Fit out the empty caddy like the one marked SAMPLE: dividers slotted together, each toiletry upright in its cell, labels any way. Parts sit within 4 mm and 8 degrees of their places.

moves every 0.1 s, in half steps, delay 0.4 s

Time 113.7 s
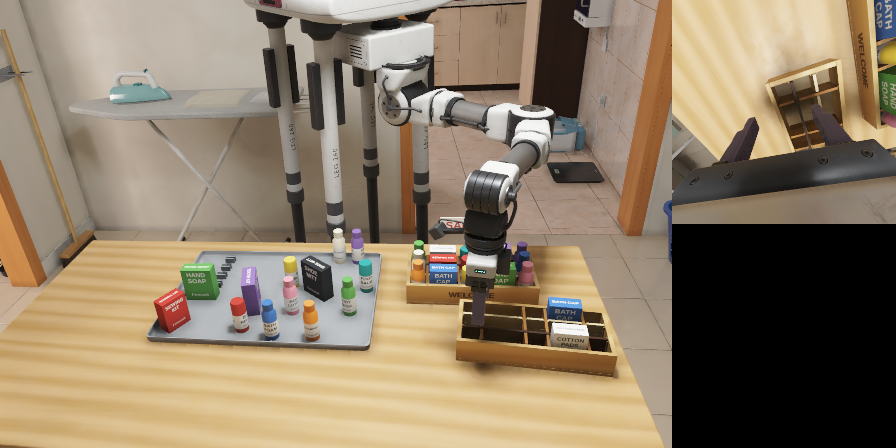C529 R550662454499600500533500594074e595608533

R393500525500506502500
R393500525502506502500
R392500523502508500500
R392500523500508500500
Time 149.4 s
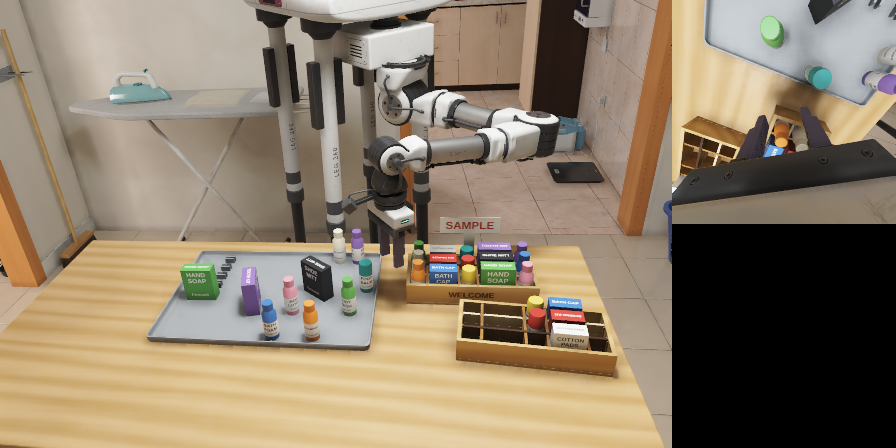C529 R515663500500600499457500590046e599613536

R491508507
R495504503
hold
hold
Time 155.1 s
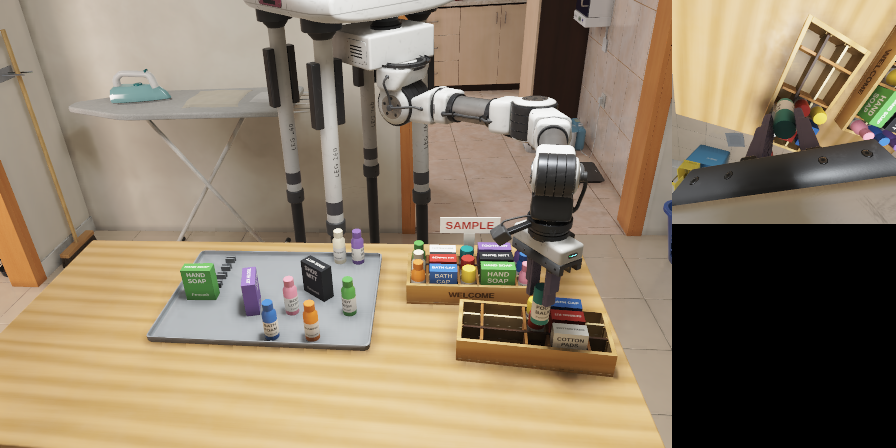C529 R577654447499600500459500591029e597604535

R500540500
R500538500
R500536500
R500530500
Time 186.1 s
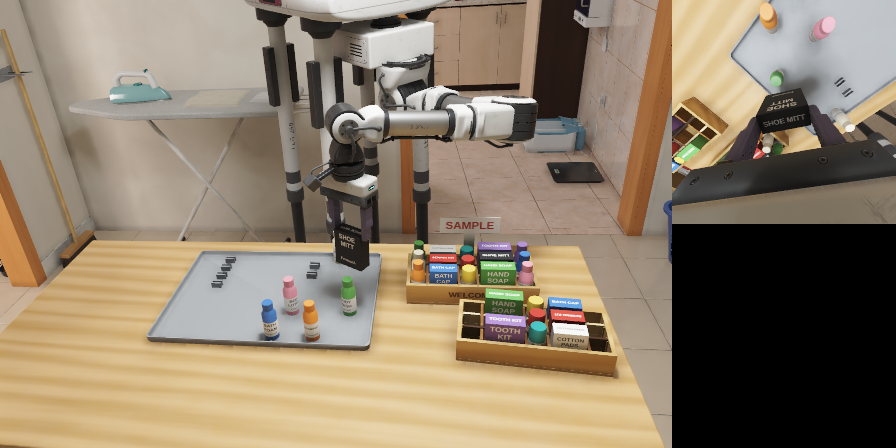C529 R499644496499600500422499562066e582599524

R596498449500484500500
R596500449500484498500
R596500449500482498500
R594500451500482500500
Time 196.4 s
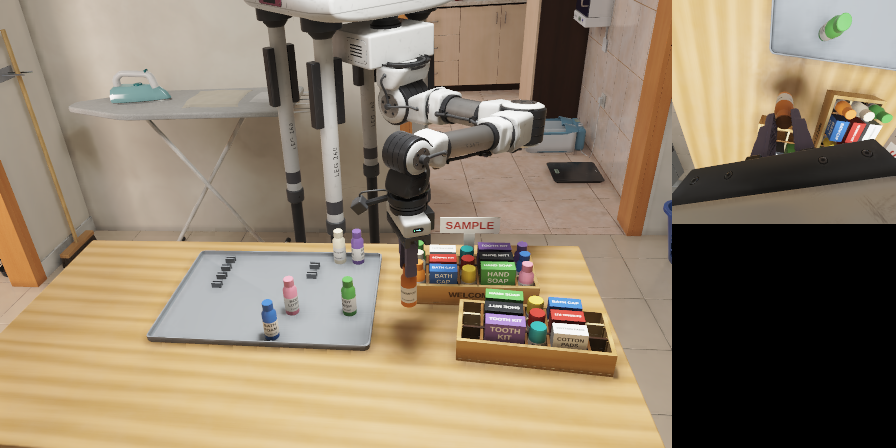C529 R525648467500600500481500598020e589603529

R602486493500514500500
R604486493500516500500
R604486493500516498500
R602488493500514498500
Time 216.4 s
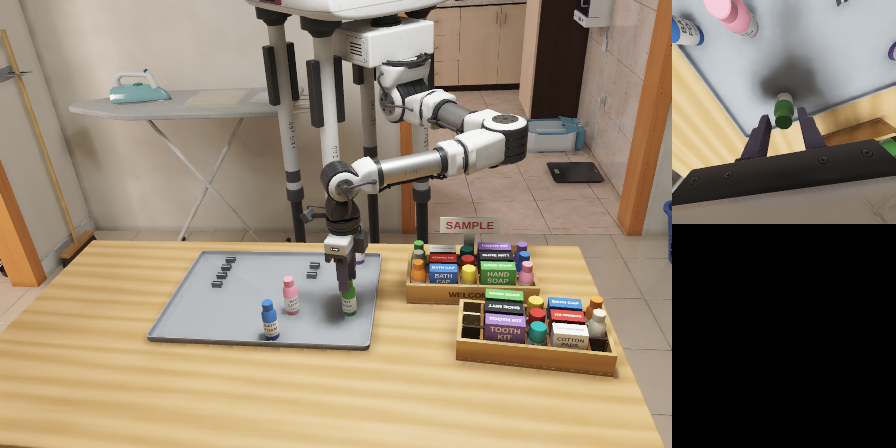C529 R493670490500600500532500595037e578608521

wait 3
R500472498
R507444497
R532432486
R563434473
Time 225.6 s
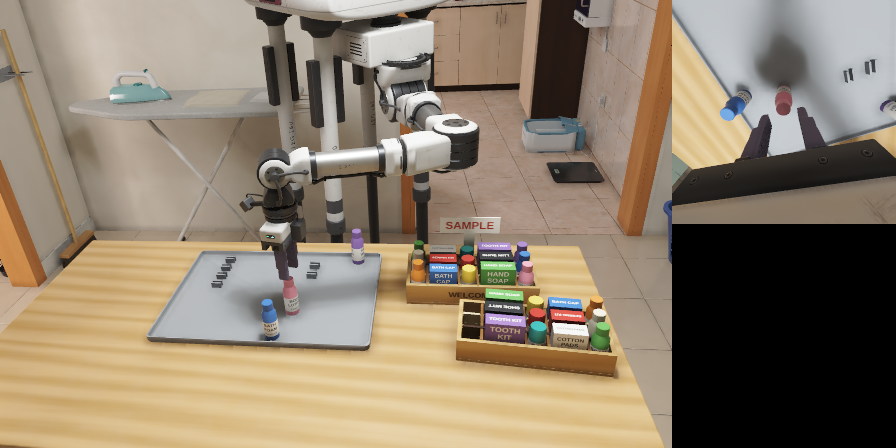C529 R463663493501600500532500595037e551606512

hold
R500516500500502500500
R500532500
R500532498
R500524498
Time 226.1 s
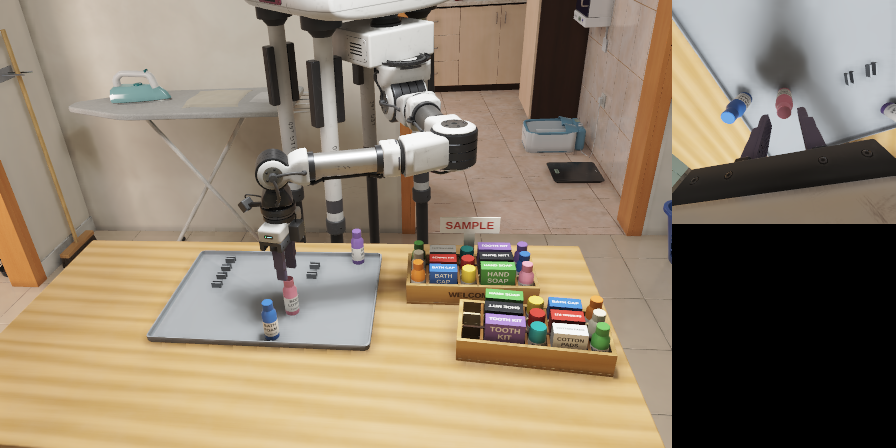C529 R462663493500600500532500595037e550606512

R500514500
hold
R500500500
R500500500500500500474
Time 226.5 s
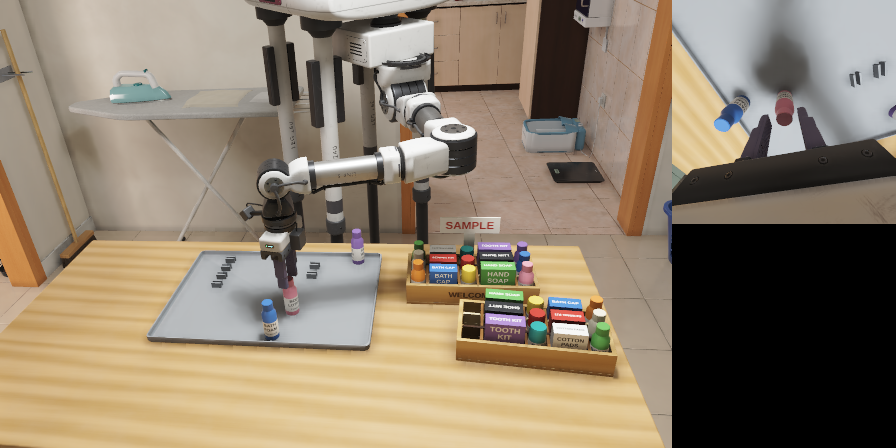C529 R462669493500600500533500594037e550608512

hold
hold
hold
hold
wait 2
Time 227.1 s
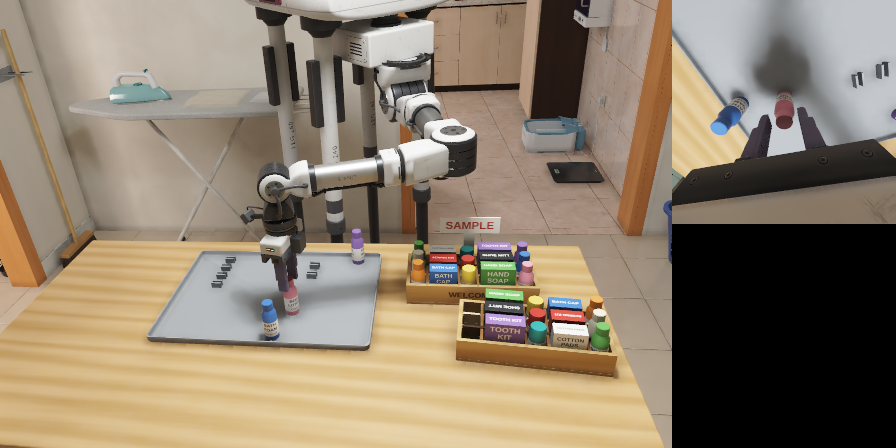C529 R462670493500600500533500594036e550609512

hold
R500474500e502496500
R506448499
R537440493
R568446488500498500500
R589458483
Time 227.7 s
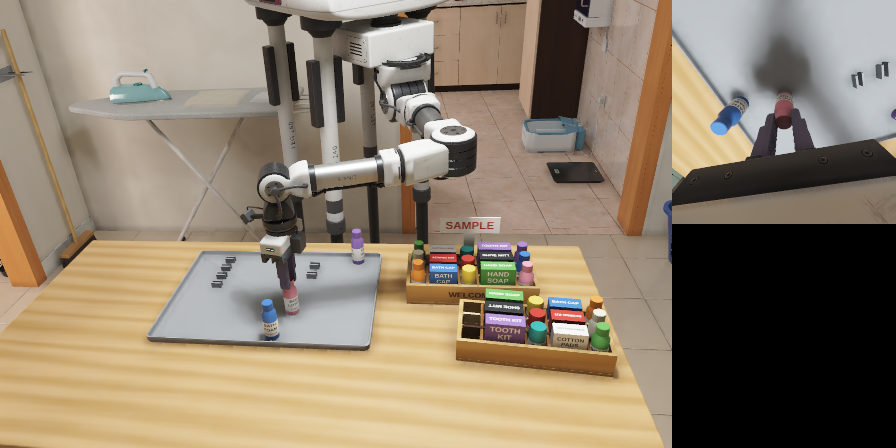C529 R462670493500600500533500594020e550609512

R598470480502498500500
R600476478502496500500
R600480478
R600482480500498498500
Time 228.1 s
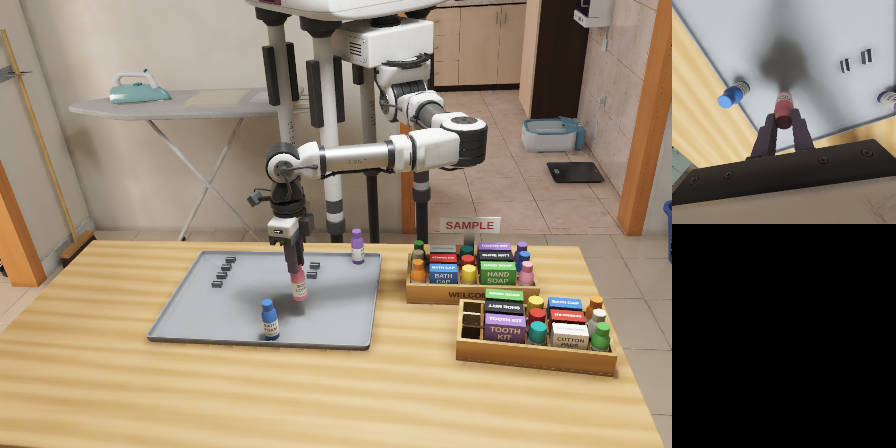C529 R470658492500600499532501595020e557604513

R600484480500496498500
R602484480
R602484478500498500500
R602484478500496500500e555506542
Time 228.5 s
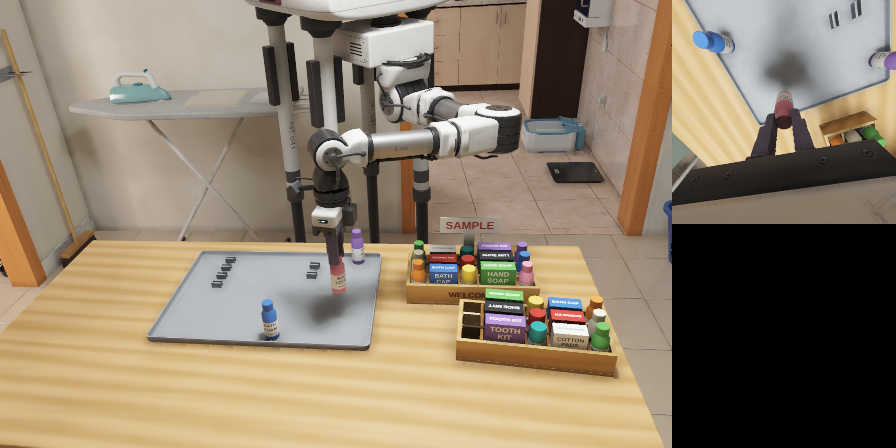C529 R491653487499600500530500595020e575602520

R600484478e549502541
R600486480500498498500e546498543
R602486480500496498500
R602490478
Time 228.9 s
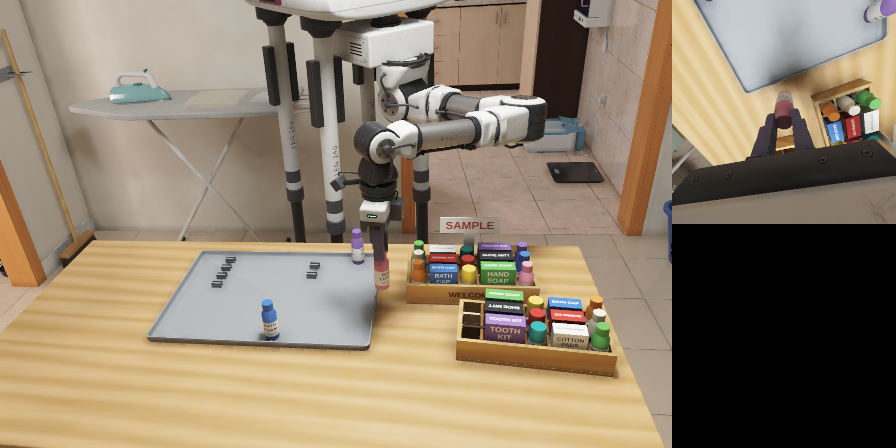C529 R513649482499600500529500596020e590601529

R596492479
R573500484500498498500
R548506491
R527508496
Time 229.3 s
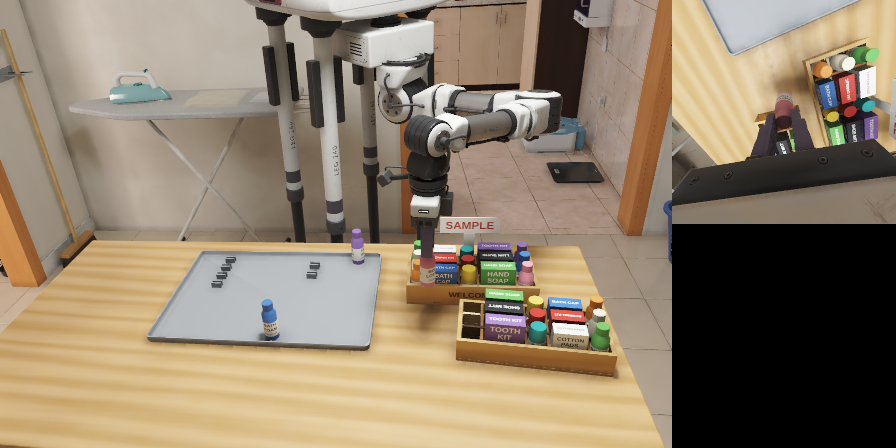C529 R535646478500600500526500597020e600601539

R512504498
R504502499
hold
R500500500
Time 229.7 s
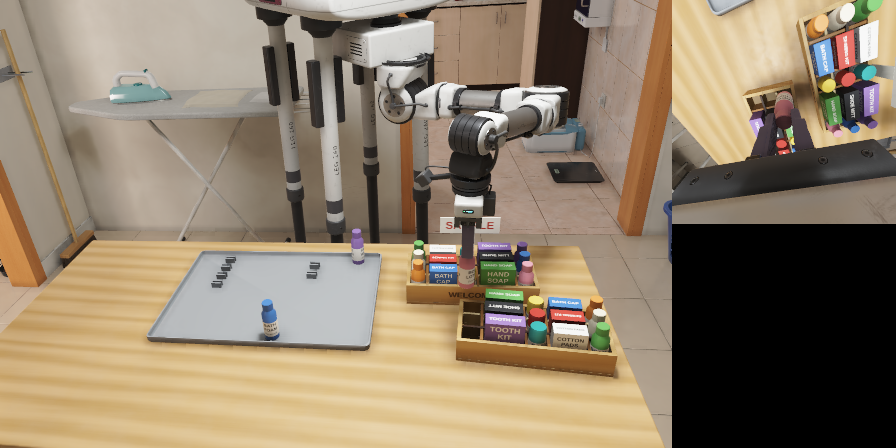C529 R552646474500600500525500597020e606601545

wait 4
R502522498498498502500
R504546499
R502556498498500502500
R500556500
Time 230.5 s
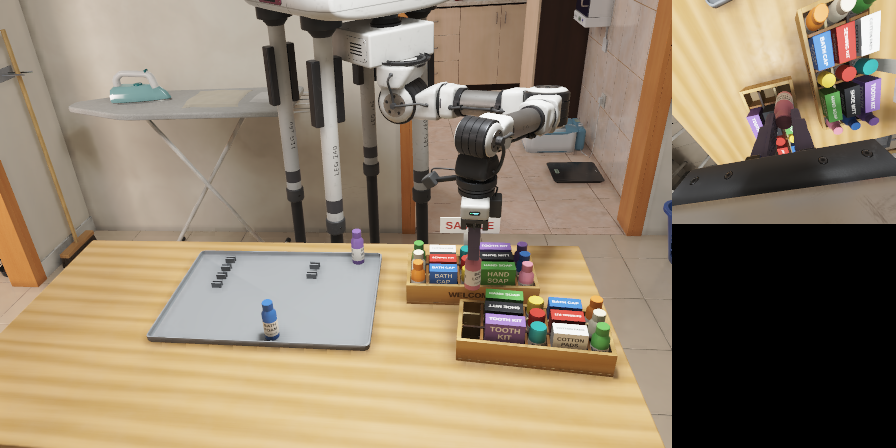C529 R554646474500600500525500597020e606601545

R502550500
R502544500
R500540500
R500538500
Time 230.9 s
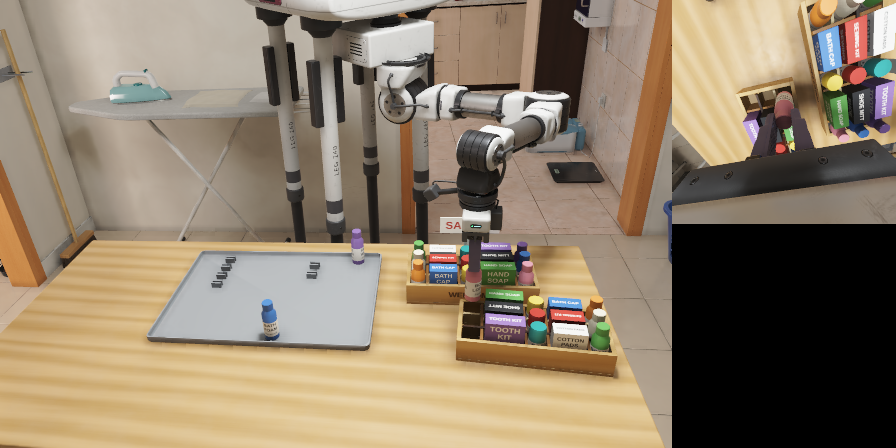C529 R554654473499600499524501597020e607606546

R500532500
R500522500
R500510500
hold
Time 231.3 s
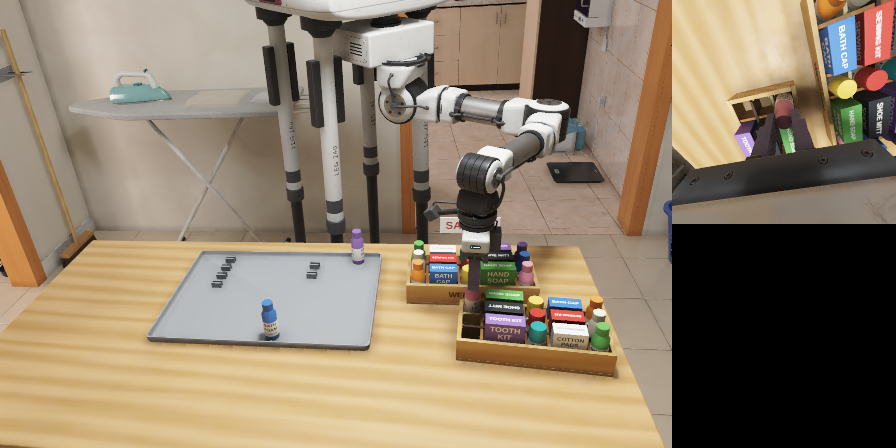C529 R554664473499600499524501597020e608610547

hold
R500502500500500500510
R500502500500500500506
hold
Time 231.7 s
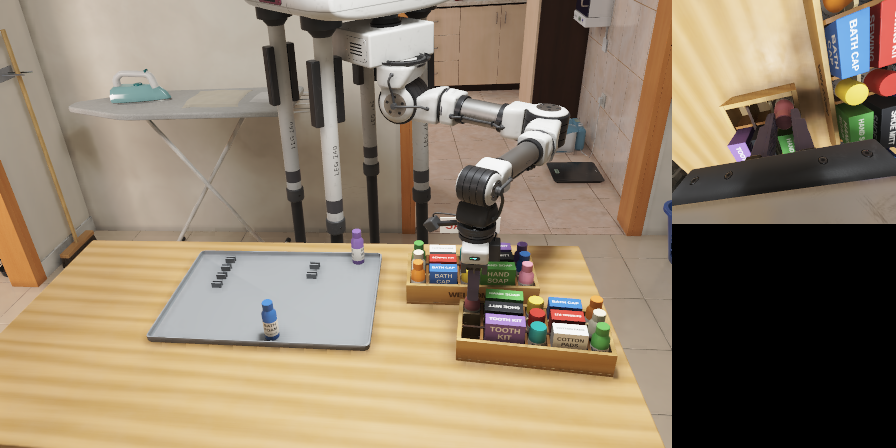C529 R554669473499600499524501597020e608613547

hold
hold
hold
hold
hold
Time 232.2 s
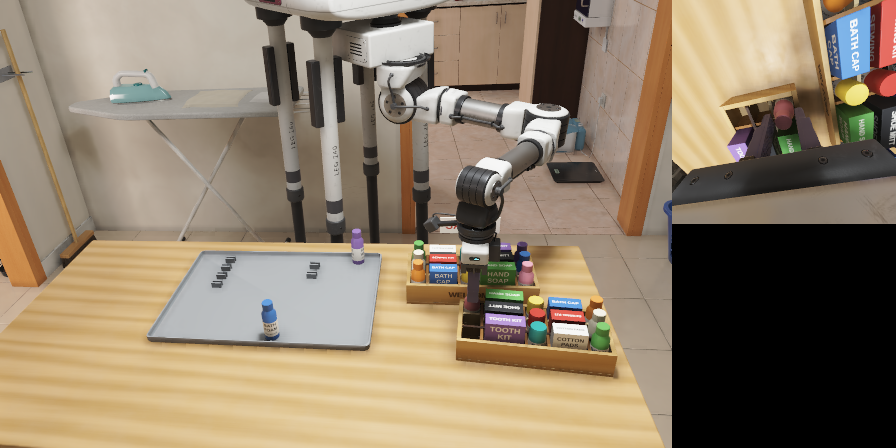C529 R554670473499600499524501597030e608613547

hold
R494474499
R482450499e492482489
R447452500
R413468500500502500511
R395482499
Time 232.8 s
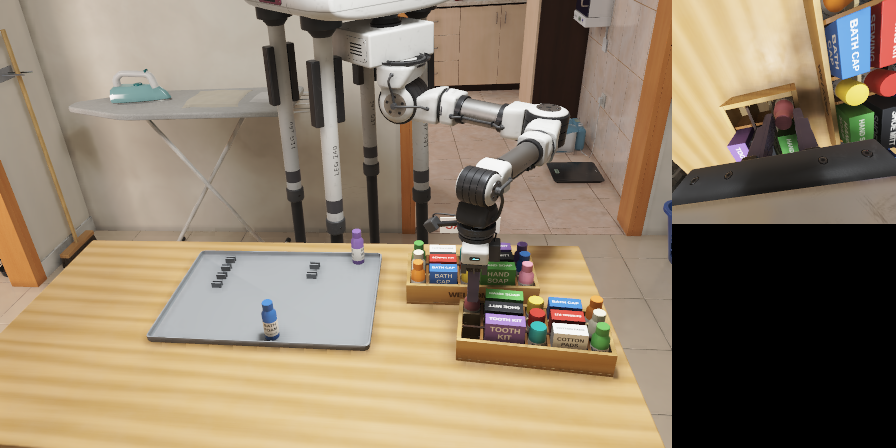C529 R554670473499600499524501597026e608613547

R391490498500504500500
R391496500
R391498500500502500500
R391500500500502500500
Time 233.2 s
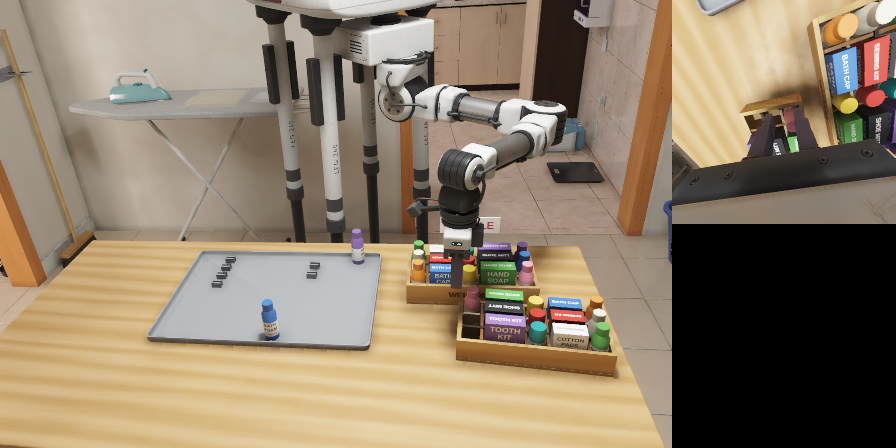C529 R543661473499600499525501597026e603609541

R391500500500504500500
R393500499
R393500499500502500500e419508456
R391502500500504502500e417506458
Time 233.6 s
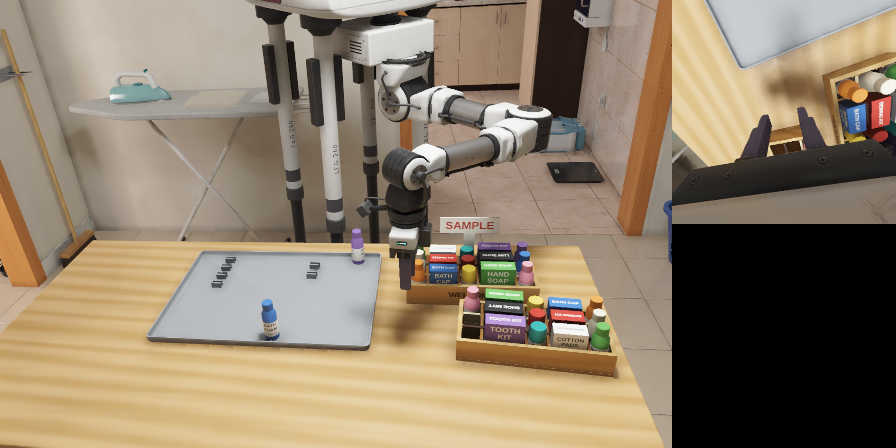C529 R519659474500600499527501596037e591607529

R391502500e414502465
R393500499500502500500
R391502500500502500500
R391506500500504500500
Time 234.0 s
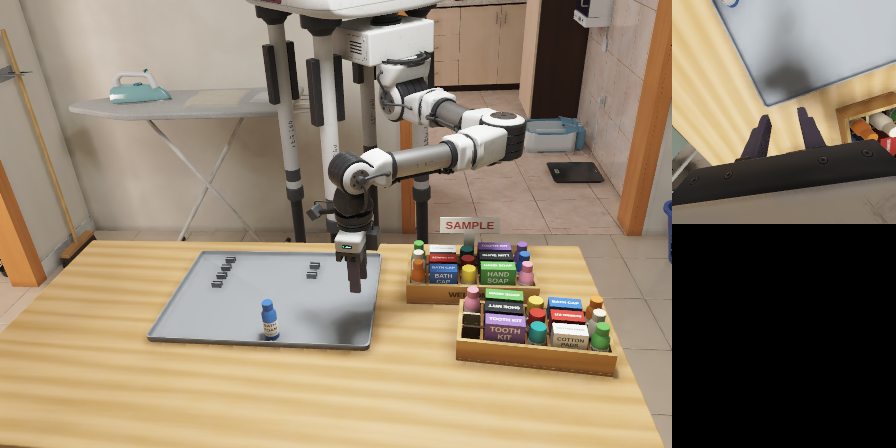C529 R496659474500600499529501596037e574607519

R399508500
R423512499
R450514499
R474512500500502502500
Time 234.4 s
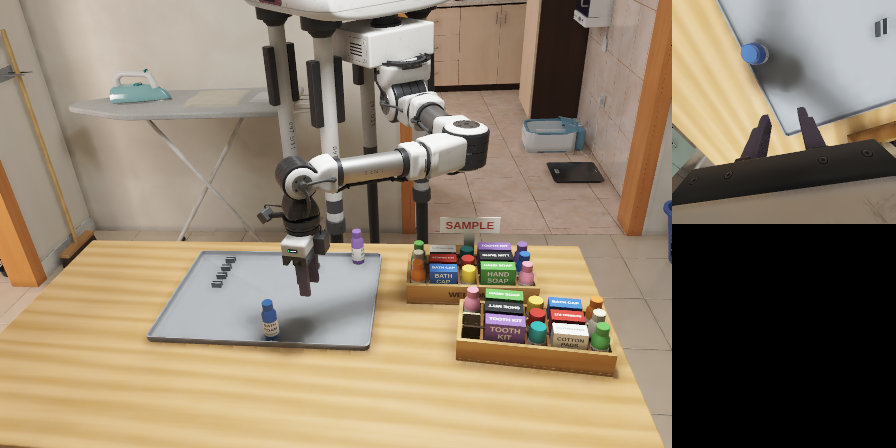C529 R472660474500600500531500595037e553607512

R488506500
R496502499
R498502500
hold
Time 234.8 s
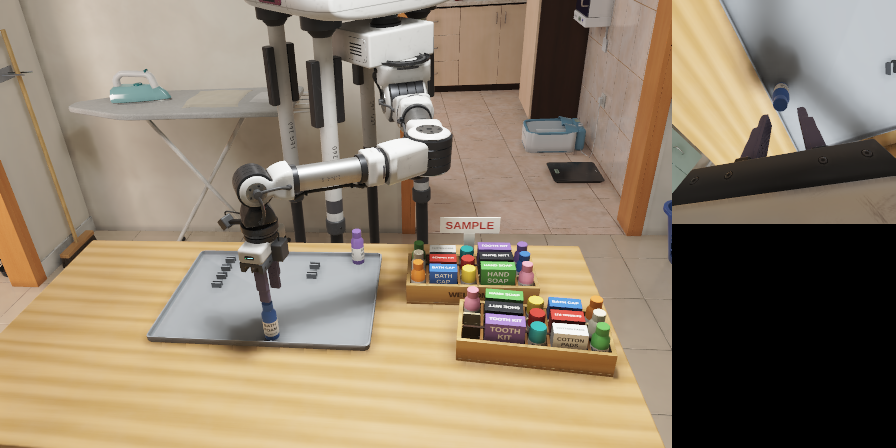C529 R455662474501600500532500595037e537607510

R500500500
hold
hold
R498516500
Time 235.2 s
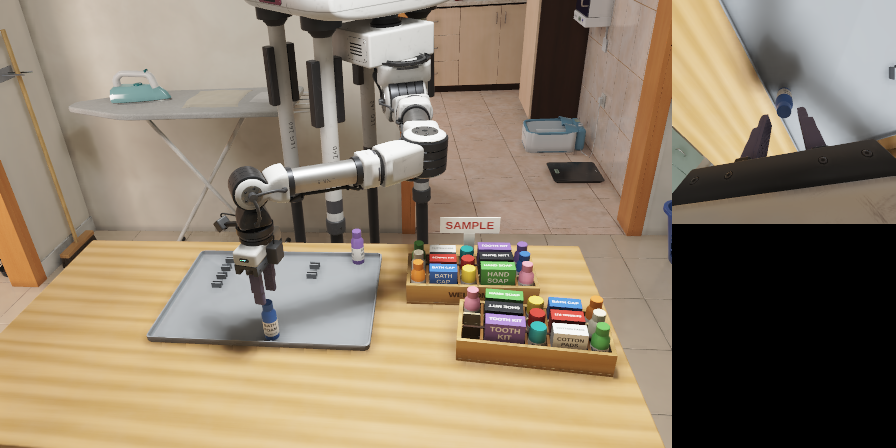C529 R453663474500600500533500594037e535608510

R498530500
R500532500
R500524500
R500514500
hold
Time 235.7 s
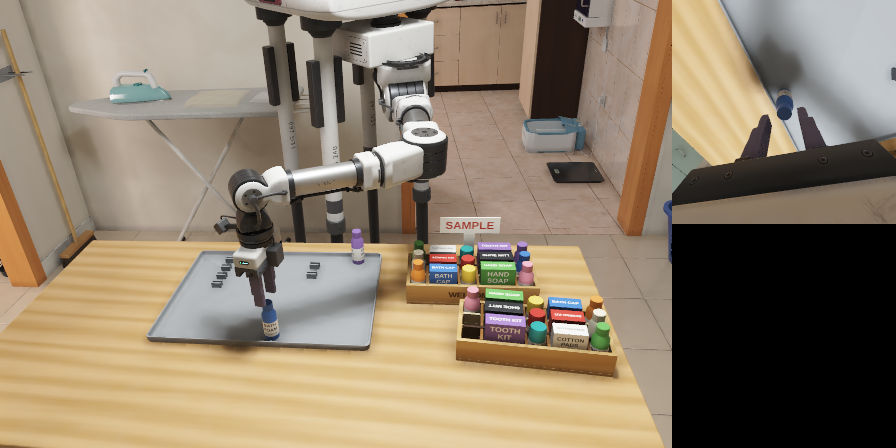C529 R453666474500600500533500594037e535608510

hold
R500500502500500500474
hold
R500500500
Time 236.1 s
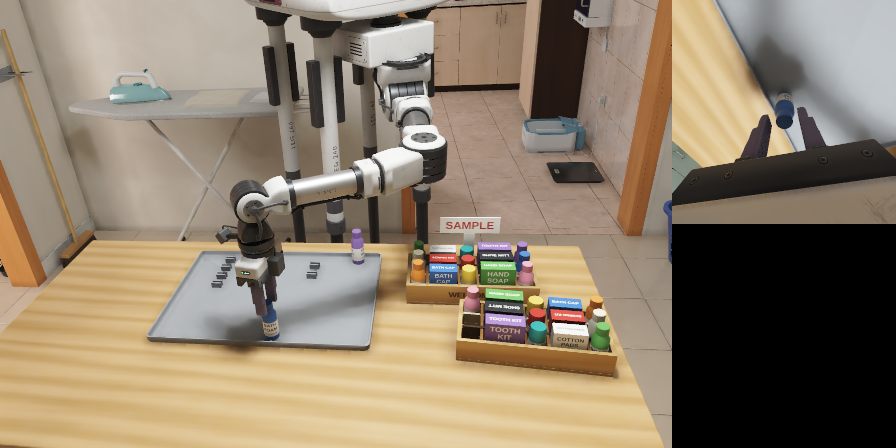C529 R453670474500600500533500594037e535611510

hold
hold
hold
hold
hold
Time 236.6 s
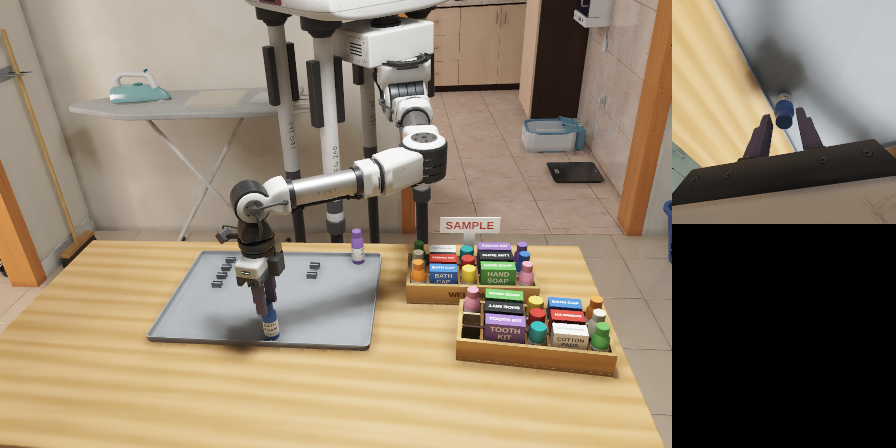C529 R453670474500600500533500594026e535611510

R500472500
R508444499
R543436496500498500500
R578446493
R598460490500496500500
R605470489
